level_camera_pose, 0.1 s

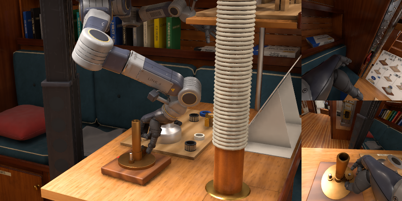R -27 517 1203, -30 93 -20, -55 0 84, 26, tips 15 18 124, 15 75 125, 6 44 72, -10 40 62, -22 40 57. L 295 286 1834, 36 71 -61, -86 0 -50, 96, tips 15 12 123, 21 -106 124, 4 -106 125, -13 -107 122, -28 -104 102. Base. Camera 1440, 0 29 96, 100 1 0
R493629551470593480445500584026t500500500i500500500m500500500r500500500l500500500 L574571708536571439414500450096t500500500i500500500m500500500r500500500l500500500 B500500500

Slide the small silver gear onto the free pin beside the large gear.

R497626553470593480446500584018t500505500i500496499m500500502r500500503l501499502
